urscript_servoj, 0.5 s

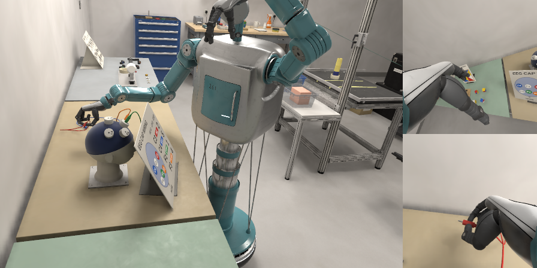R joints 6 31 9 99 8 -53 66, 525 -472 133, 50 18 -85, 56 -81 16, 1, tips 17 34 106, 19 57 108, 7 45 63. L joints 129 36 -63 92 88 -115 55, 429 194 646, 0 0 -100, -100 0 0, 96, tips 15 12 123, 21 -106 124, 4 -106 125. Torso joints 352. Base. Camera 1191 763 793, -70 -56 -45, -65 75 8
servoj([0.1010, 0.5343, 0.1652, 1.7307, 0.1477, -0.9196, 1.1439]) # right
rq_move(251) # right
set_thumb([0.017, 0.034, 0.106]) # right
set_index([0.019, 0.057, 0.108]) # right
set_middle([0.007, 0.045, 0.063]) # right
servoj([2.2546, 0.6358, -1.0989, 1.6093, 1.5424, -2.0100, 0.9590]) # left
rq_move(0) # left
set_thumb([0.015, 0.012, 0.123]) # left
set_index([0.021, -0.106, 0.124]) # left
set_middle([0.004, -0.106, 0.125]) # left
set_torso([0.352])
set_base([0.000, 0.000, 0.0000])

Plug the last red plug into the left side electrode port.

servoj([0.1335, 0.6233, 0.0373, 1.9950, 0.1355, -1.1866, 1.0461]) # right
rq_move(255) # right
set_thumb([0.018, 0.039, 0.104]) # right
set_index([0.020, 0.051, 0.105]) # right
servoj([2.2526, 0.6373, -1.0990, 1.6123, 1.5423, -2.0086, 0.9604]) # left
